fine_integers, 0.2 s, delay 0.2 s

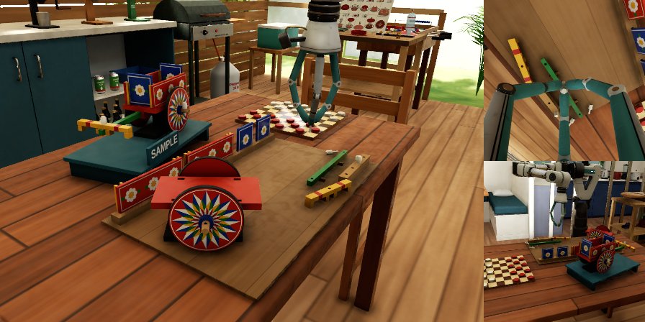R 468 -367 154, 6 -7 -100, 56 -82 10, 7, tips 0 -10 199, 8 4 199, -10 6 199. Base. Camera 80 358 410, 57 -72 -41, -78 -63 2
46790,-36731,15407,29174,8964,566,743,0,-1003,19852,776,429,19912,-987,580,19881,0,0,0

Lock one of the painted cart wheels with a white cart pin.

45481,-24255,19370,28321,9608,900,0,0,-181,19567,-348,-193,19406,124,-62,19416,7,-15,1
